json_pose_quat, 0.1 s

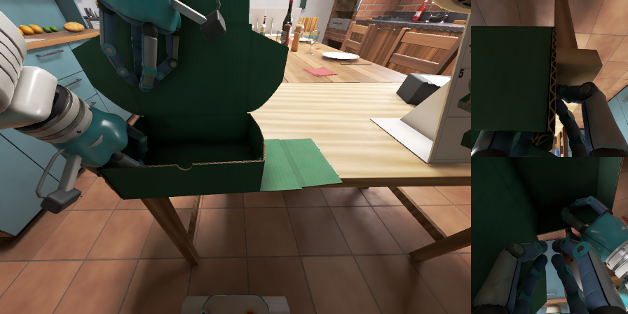R 423 145 935, 4 40 -92, -53 78 32, 12, tips 0 -13 124, 14 0 124, 0 12 124, -13 0 124. L 378 196 803, 44 -1 -90, -67 66 -34, 11, tips 0 13 121, 11 0 119, 0 -11 121, -14 0 121. Base. Head 0 43. Camera 160 0 1012, 73 0 -68, 0 -100 0
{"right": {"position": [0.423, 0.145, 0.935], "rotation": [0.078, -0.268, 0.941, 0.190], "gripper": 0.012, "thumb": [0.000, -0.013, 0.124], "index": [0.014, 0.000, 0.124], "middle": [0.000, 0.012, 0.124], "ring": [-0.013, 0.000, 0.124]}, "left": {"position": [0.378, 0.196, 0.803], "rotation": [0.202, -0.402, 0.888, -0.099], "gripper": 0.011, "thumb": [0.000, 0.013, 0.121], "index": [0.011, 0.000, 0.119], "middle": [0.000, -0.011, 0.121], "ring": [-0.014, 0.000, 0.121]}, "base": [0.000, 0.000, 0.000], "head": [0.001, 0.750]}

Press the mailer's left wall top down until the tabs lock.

{"right": {"position": [0.427, 0.166, 0.915], "rotation": [0.098, -0.318, 0.925, 0.183], "gripper": 0.001, "thumb": [0.000, -0.007, 0.123], "index": [0.007, 0.000, 0.123], "middle": [0.000, 0.006, 0.123], "ring": [-0.007, 0.000, 0.123]}, "left": {"rotation": [0.202, -0.401, 0.888, -0.099], "gripper": 0.000, "thumb": [-0.001, -0.002, 0.112], "index": [-0.004, 0.006, 0.108], "middle": [-0.003, 0.000, 0.115], "ring": [0.007, 0.006, 0.107]}, "head": [0.000, 0.749]}
